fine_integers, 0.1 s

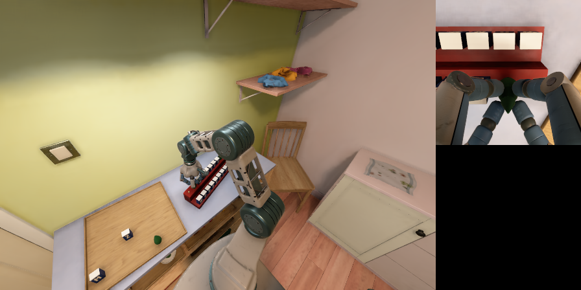R 487 -109 915, 1 1 -100, 47 88 2, 22, tips 0 -21 156, 20 0 157, 0 20 157, -21 0 157. Base. Camera 6 108 1581, 61 -50 -62, -64 -77 0
48735,-10926,91464,7565,30370,199,2237,0,-2100,15582,2034,0,15661,0,2037,15701,-2071,0,15685,0,0,0

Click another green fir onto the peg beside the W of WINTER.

48737,-10930,91756,7567,30369,196,2458,0,-2200,15582,2234,0,15661,0,2337,15701,-2272,0,15685,2,0,2
